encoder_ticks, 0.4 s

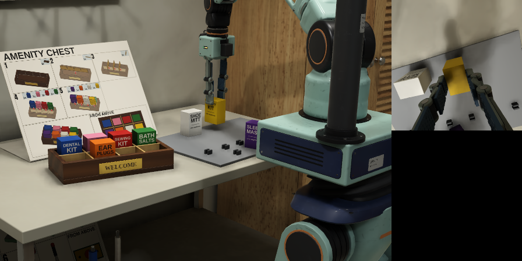R joints 23 55 3 63 -3 61 -21, 627 -237 970, 1 -1 -100, 2 -100 1, 36. Torso joints 436. Base. Camera -745 1118 1389, 71 -66 -26, -68 -74 2
2310,2677,2080,2770,2013,2739,1808,36,436,0,0,2048

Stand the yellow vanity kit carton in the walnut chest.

2297,2575,2094,2815,2008,2794,1779,32,436,0,0,2048
